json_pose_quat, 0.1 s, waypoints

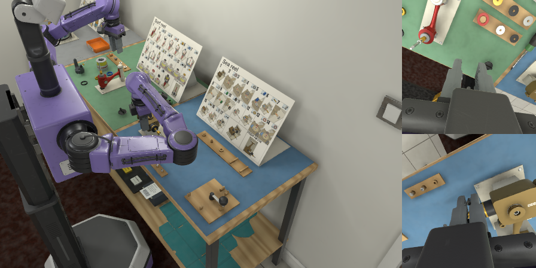R 339 -25 131, 0 0 -100, 13 99 0, 8. L 405 403 257, 0 1 -100, 42 -91 0, 24. Base. Camera -10 -1050 1043, 38 64 -67, 86 -51 0
{"right": {"position": [0.339, -0.025, 0.131], "rotation": [0.000, -0.064, -0.998, 0.001], "gripper": 0.008}, "left": {"position": [0.405, 0.403, 0.257], "rotation": [0.003, -0.977, -0.213, -0.001], "gripper": 0.024}, "base": [0.000, 0.000, 0.000]}

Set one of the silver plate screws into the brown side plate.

{"right": {"position": [0.350, 0.025, 0.145], "rotation": [0.001, 0.288, -0.958, -0.001], "gripper": 0.000}, "left": {"rotation": [0.002, -0.977, -0.213, -0.001]}, "base": [0.000, 0.000, 0.001]}
